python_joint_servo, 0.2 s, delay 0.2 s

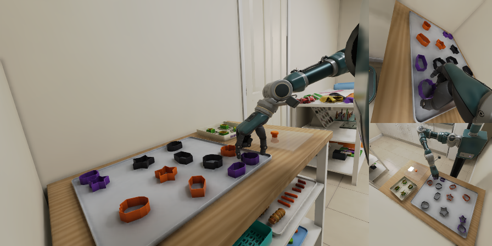R joints 49 99 -70 137 86 -35 -10, 343 -236 896, -1 1 -100, 69 73 1, 45, tips 15 6 124, 15 88 125, 6 43 74, -10 40 66, -22 40 59. Torso joints 666. Base. Camera 128 314 1147, 65 -73 -21, -75 -65 -12
arm.servo_j([0.859, 1.723, -1.214, 2.386, 1.503, -0.618, -0.176])
arm.gripper.move(0.045)
arm.move_thumb(0.015, 0.006, 0.124)
arm.move_index(0.015, 0.088, 0.125)
arm.move_middle(0.006, 0.043, 0.074)
arm.move_ring(-0.010, 0.040, 0.066)
arm.move_little(-0.022, 0.040, 0.059)
torso.move(0.666)
base.move(0.000, 0.000, 0.000)

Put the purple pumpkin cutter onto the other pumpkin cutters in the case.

arm.servo_j([0.851, 1.719, -1.222, 2.380, 1.492, -0.607, -0.176])
arm.gripper.move(0.039)
arm.move_thumb(0.015, 0.009, 0.124)
arm.move_index(0.015, 0.083, 0.125)
arm.move_ring(-0.010, 0.040, 0.065)
arm.move_little(-0.021, 0.040, 0.059)
